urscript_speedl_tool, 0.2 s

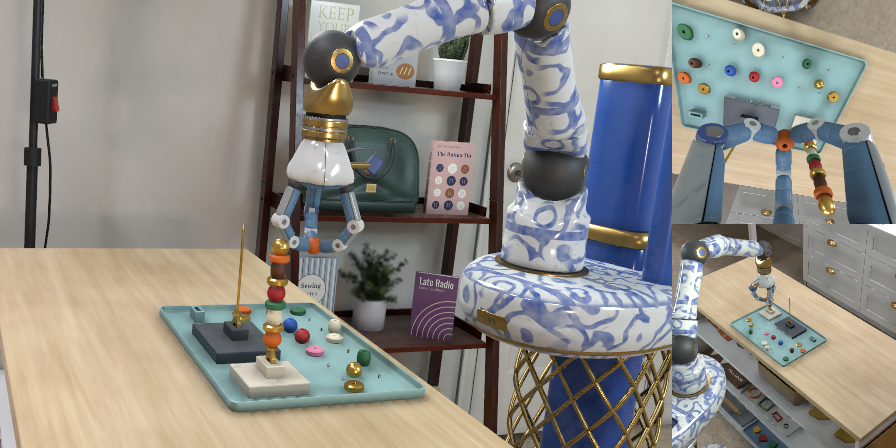R -8 246 1144, -1 100 1, 13 1 -99, 16, tips 0 -16 132, 15 8 132, -14 7 132. Camera 406, 2 18 98, 100 -9 0

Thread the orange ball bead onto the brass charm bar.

speedl(in_tool([-0.172, -0.082, -0.126, -0.02, 0.00, 0.56]), a=5)
rq_move(253)
set_thumb([0.000, 0.000, 0.000])
set_index([0.000, 0.000, 0.000])
set_middle([0.000, 0.000, 0.000])
